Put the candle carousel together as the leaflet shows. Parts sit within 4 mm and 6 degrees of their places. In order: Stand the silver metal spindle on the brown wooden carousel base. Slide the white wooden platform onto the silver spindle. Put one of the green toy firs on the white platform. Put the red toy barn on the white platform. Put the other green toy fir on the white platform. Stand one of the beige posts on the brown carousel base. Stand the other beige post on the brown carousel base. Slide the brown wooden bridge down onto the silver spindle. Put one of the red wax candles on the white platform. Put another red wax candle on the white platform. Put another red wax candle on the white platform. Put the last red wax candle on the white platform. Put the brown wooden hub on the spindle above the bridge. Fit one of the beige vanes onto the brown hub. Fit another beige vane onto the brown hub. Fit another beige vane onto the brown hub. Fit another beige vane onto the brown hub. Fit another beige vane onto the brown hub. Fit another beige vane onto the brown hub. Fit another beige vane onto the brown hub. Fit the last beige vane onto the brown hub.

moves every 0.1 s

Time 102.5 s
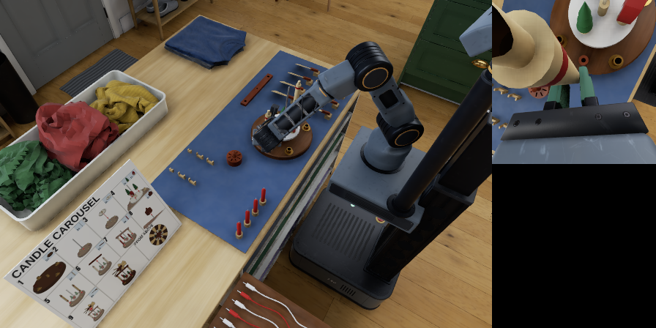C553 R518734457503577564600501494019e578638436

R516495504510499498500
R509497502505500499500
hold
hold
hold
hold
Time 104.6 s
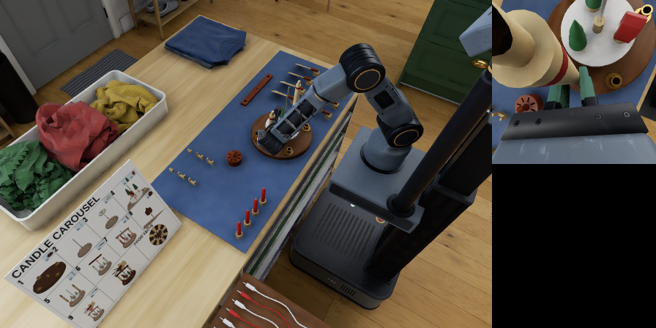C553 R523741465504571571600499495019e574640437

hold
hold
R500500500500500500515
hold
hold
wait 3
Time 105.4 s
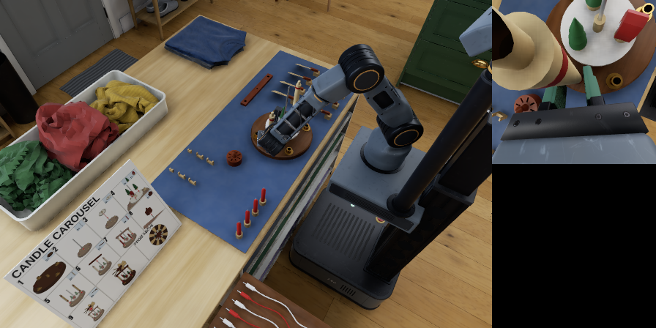C553 R523741465505570571600499494029e574641437

hold
hold
R500499499500500500510
R500493493
R500486486
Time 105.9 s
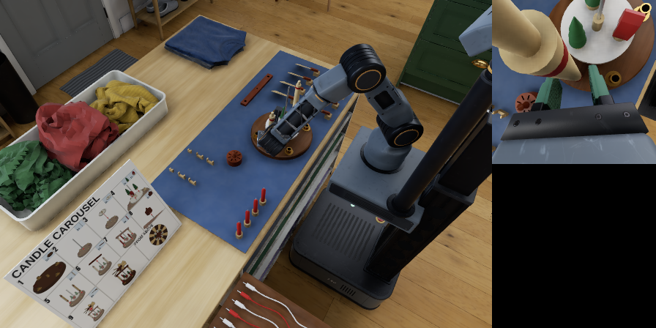C553 R523739463504570571600499495044e575640437

R499482482
R496482482499501500500
R484490487496504501500
R471500495493508501500
R464509510491510502500
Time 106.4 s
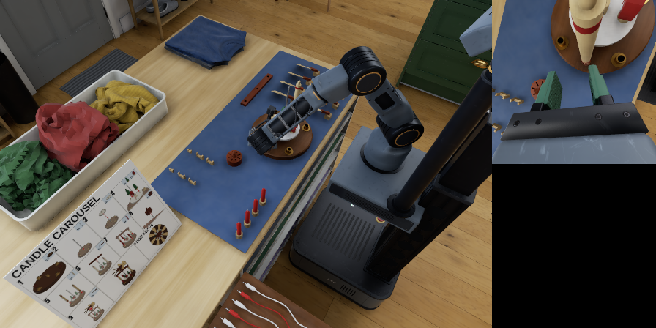C553 R514735457509576565599500486044e574641435

R464514523489511503500
R472512536487510503500
R480508545486509504500
R489503549487508505500
R494500551488506504500
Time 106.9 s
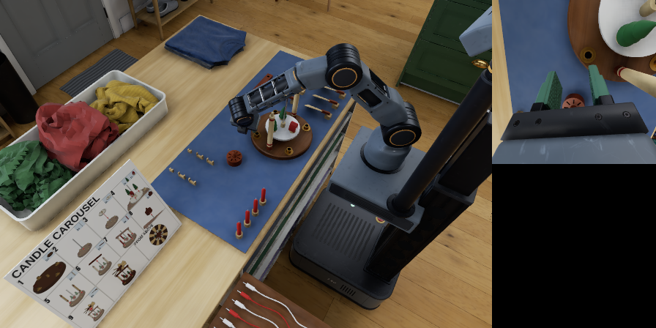C553 R502739479513590543595501468044e566648448

R497500551489505504500
R498500551491505504500
R500500551492505503500
R501502551493505502500
R503505552495506502500
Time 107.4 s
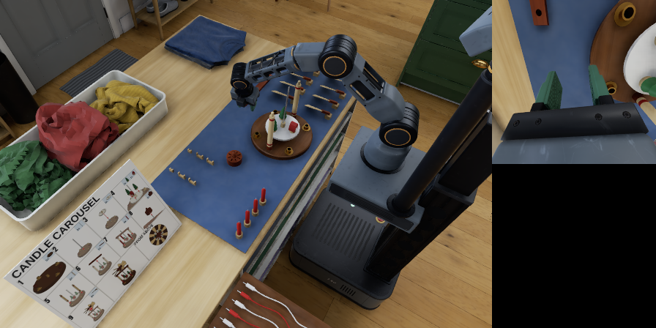C553 R502740507512596526591500459044e566652465

R504506551497506502500
R505507551499506501500
R505509550500506500500
R506510549501505499500
R507511546502505498500
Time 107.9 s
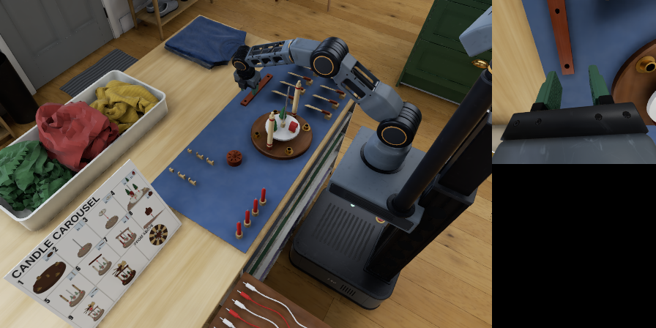C553 R505744535514596523586499449044e564664480

R506509536503504499500
R504506524502503499500
R502502513
hold
hold
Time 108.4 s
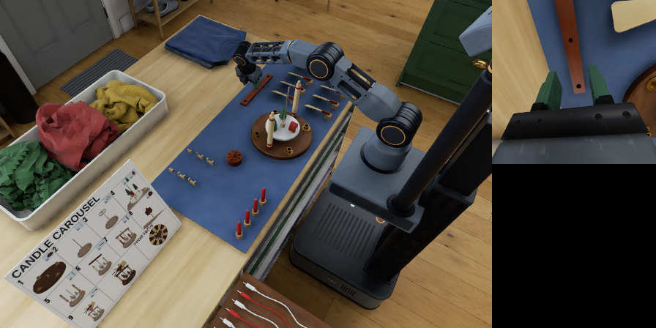C553 R506747544517596524584499446044e563672486

hold
hold
hold
R499500499
hold
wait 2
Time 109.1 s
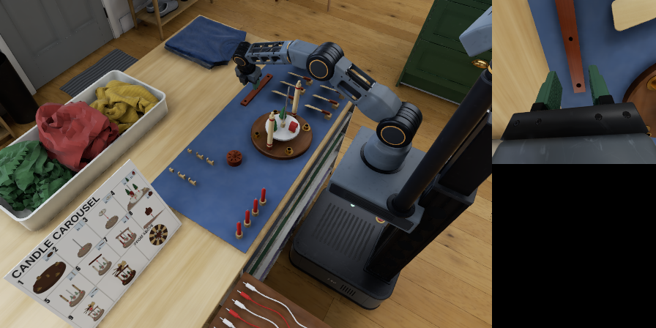C553 R506747544517596524584499446044e563672486

R501508502
R503516504
R504522506
R504523506
R503521506
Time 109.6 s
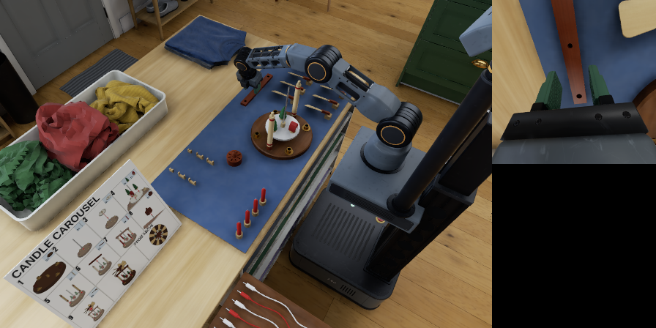C553 R507755546517596524584499446044e563676488

R503518505
R503514503
R502510503
R501506502
hold
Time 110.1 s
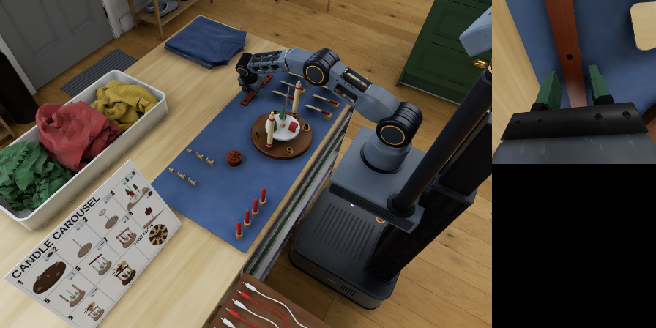C553 R509763548517596524584499446044e562681490

hold
hold
R499500499500500500460
R500500499501500500460
R500500500500500500460
hold
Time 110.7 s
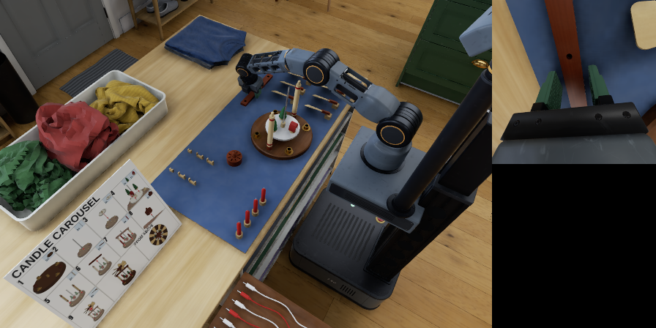C553 R508762548516596524584499446039e562681489

R500500500500500500461
hold
hold
hold
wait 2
R500489499
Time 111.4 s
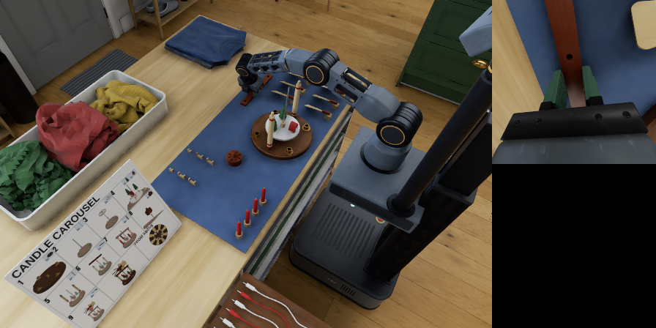C553 R508762548517596524584499446027e562680489

R501476497
R502467488
R502462478
R503460470
R504459465
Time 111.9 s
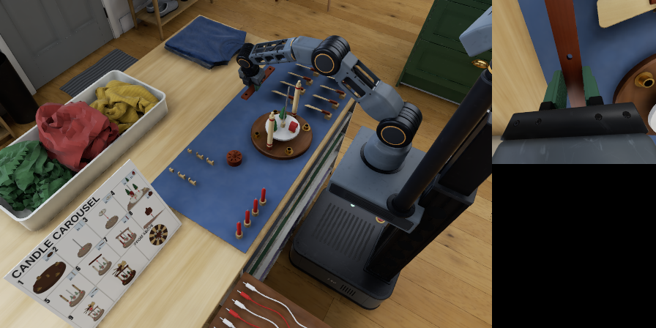C553 R510743537516596525584500446027e566664483

R504459463
R504460463
R505460463
R505459463
R504459463
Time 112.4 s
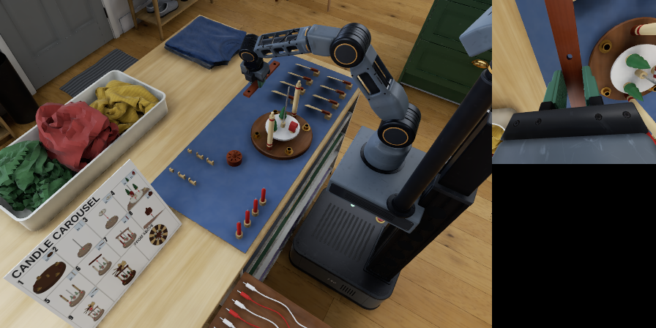C553 R512722518516596525584500446027e574646470

R504460464
R504460463
R504459463
R504461464
R504463466
